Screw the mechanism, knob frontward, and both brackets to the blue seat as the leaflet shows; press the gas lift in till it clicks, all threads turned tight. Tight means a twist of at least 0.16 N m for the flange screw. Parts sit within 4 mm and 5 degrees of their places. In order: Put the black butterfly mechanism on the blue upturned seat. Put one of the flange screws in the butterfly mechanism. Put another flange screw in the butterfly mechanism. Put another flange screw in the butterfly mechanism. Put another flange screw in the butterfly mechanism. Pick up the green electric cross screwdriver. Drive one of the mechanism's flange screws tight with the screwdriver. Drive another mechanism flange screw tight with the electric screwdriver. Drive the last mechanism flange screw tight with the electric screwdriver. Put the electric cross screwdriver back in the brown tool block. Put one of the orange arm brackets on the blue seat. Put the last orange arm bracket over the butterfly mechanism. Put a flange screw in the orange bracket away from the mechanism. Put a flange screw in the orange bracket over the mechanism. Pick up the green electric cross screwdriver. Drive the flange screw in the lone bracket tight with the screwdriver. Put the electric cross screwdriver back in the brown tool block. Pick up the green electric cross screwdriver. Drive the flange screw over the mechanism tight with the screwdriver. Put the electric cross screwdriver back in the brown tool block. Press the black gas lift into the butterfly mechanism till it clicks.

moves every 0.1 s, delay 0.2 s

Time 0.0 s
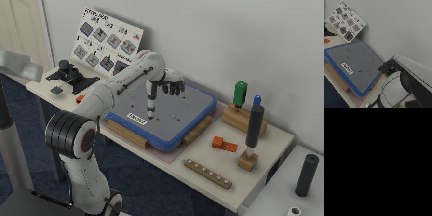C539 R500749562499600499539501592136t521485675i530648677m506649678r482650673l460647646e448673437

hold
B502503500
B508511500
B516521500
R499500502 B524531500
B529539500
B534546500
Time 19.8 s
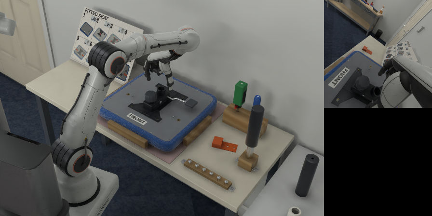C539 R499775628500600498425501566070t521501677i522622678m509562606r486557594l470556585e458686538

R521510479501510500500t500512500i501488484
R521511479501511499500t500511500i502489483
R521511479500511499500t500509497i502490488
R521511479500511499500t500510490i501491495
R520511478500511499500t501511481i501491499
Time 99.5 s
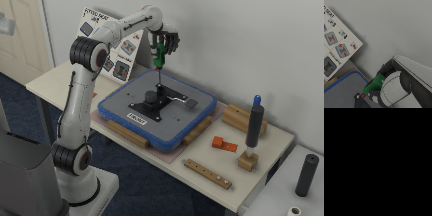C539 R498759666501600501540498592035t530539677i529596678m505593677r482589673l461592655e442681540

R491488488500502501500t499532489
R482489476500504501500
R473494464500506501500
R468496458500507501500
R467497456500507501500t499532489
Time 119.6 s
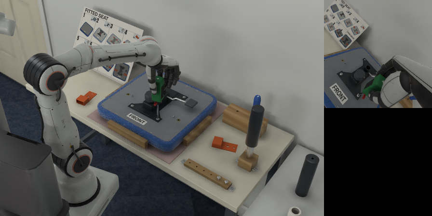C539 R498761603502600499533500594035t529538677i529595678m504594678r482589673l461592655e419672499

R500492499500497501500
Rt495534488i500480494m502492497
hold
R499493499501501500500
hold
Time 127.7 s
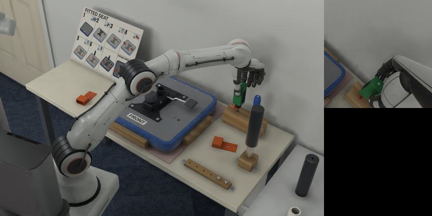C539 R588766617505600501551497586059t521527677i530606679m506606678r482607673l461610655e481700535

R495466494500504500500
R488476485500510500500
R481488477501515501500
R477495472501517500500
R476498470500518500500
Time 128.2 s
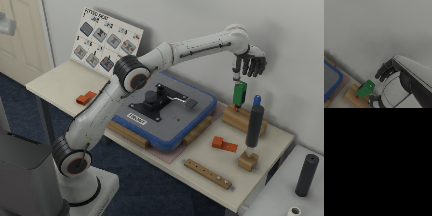C539 R582753609504600501565496576059t521527677i530606679m506606678r482607673l461610655e473691531

R476500470499518501500
R477502472499518501500
R480508475499517501500
R483515480499517501500
R487524485499518501500
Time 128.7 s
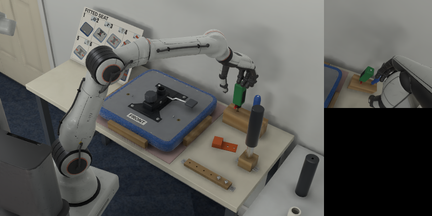C539 R571756594503600501587497550059t521527677i530606679m506606678r482607673l461610655e455679522

R491531489499518501500
R493535491499517501500
R493537492499517501500
R493538492500518501500
R494538493500518501500
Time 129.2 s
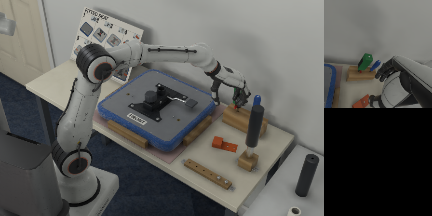C539 R567773588502600500598498518059t521527677i530606679m506606678r482607673l461610655e451678522

R494537493499518501500
R494538493499518501500
R494538493500517500500
R494537493500517500500
R494536493500516501500
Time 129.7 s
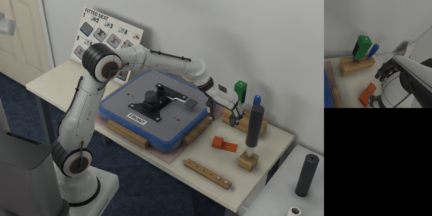C539 R565791585501600501599499487059t521527677i530606679m506606678r482607673l461610655e456681528

R495532494499513501500
R497525497
R498518499500502500500
R499508500
hold
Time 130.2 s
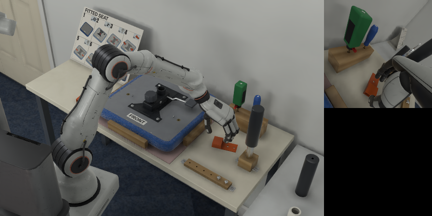C539 R563808582500600501595501468059t521527677i530606679m506606678r482607673l461610655e461685534

hold
R499499499
hold
hold
R500499499
R500500499
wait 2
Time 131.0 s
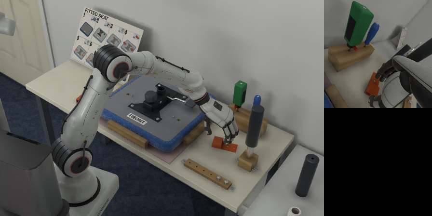C539 R563808582500600500595500469059t521527677i530606679m506606678r482607673l461610655e462686534

hold
R499504497
R499510496499500499500
R499514497
R499514499
R499513499
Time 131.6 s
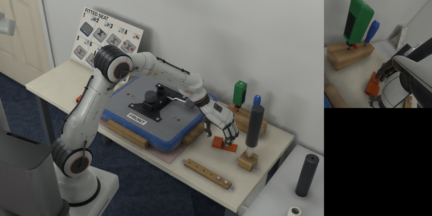C539 R563811581500600499595500469059t521527677i530606679m506606678r482607673l461610655e463687535

R499511499
hold
hold
R500499500
hold
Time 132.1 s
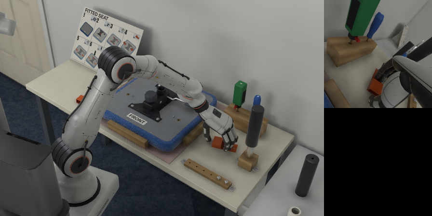C539 R563817581500600499595500469059t521527677i530606679m506606678r482607673l461610655e465688536

Rt500503500i500495500m500497500r500497500l500497500
R499499499t500506500i500493500m500495500r500495500l500494500
Ri500493500m500495500r500495500
Rt500505500i500492500m500495500r500495500l500495500
Rt500504500i500493500m500495500r500495500l500495500
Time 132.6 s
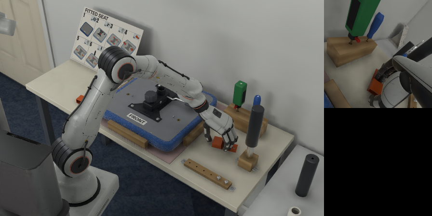C539 R563817581500600499595499469050t522531677i530601679m506602678r482603673l461605655e465689536

Rt500505500i500492499m500495500r500495500l500495500
Rt500505500i500492499m500495500r500495500l500495500
Rt500505500i500498500m500495500r500495500l500495500
Rt500500499m500495500r500495500l501495500
Rm500495500r500495500l501495500
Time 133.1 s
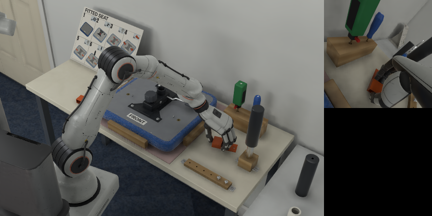C539 R563817581500600499595499469035t522536677i530591678m506594678r482595673l460598655e465689536

Rt500503499i500497499m500500499r500494500l500494500
Rt501517497i499491498m500498499r500495500l500495500
Rt502529493i499485496m500495498
Rt503537489i499481494m500491497
R499498499t504534489i499480493m500490496r500499500
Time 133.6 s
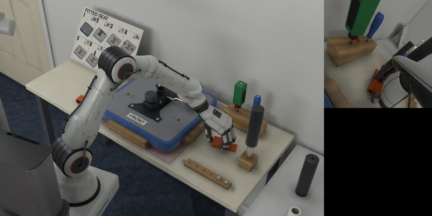C539 R563817581501600499595499469032t521538676i530590678m506592678r482586673l461589655e465688536

R499492499t504533489i499478493m500489496r500498500l500498500
R499486499i499479493
R500481500i499478493l500499500
R500482500
R499489499
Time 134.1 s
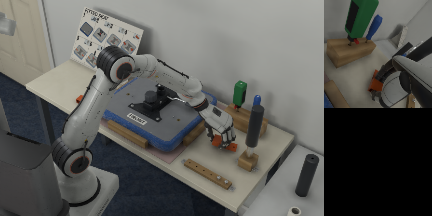C539 R563813581501600499595499469027t521542676i530590678m506591678r482584673l461587655e463687535

hold
hold
hold
R495489502
R490479506500501500500
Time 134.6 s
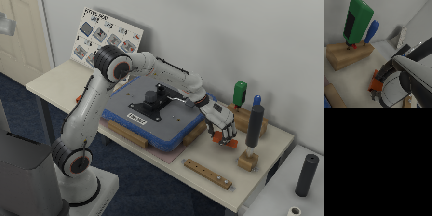C539 R563809581500600499595500469027t521543676i530590678m506591678r482584673l461587655e462686534

R481471513500502499500
R472468519500503499500
R467465522500503500500
R465463524500503500500
R465463524500504500500
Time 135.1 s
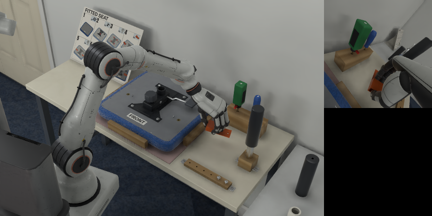C539 R551795589502600500594498465027t521543676i530590678m506591678r482584673l461587655e452681532

R465463524500504500500
R464465525500503501500
R462469526500503501500
R459475529500503500500
R456483531500503500500
